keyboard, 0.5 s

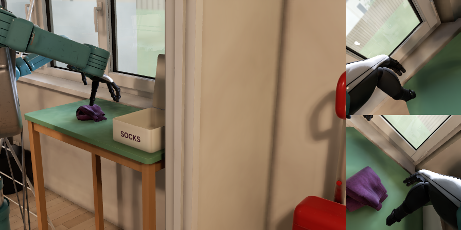R -282 431 1640, 0 100 0, 74 0 67, 96, tips 15 -12 123, 21 105 124, 4 106 125. L -385 406 1932, 7 99 8, -70 11 -71, 60, tips 15 -10 125, 21 -84 126, 4 -85 125. Base. Camera 522, 0 29 96, 100 0 0

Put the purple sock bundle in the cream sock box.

R> a61 f28 w44 e8
